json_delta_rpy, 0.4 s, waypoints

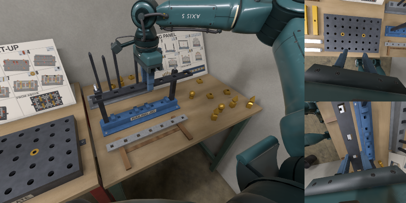R 476 -206 232, 0 0 -100, 100 0 0, 32. L 387 272 313, 33 -6 -94, -17 -99 0, 45. Base. Head -27 41. Camera 105 -38 507, 67 -34 -66, -45 -89 0

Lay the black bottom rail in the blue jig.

{"right": {"position": {"x": 66.2, "y": -1.8, "z": 26.0}, "rotation": {"roll": 0.0, "pitch": -0.2, "yaw": -0.8}, "grip": 0.00}, "left": {"position": {"x": -0.5, "y": -0.1, "z": 0.7}}}
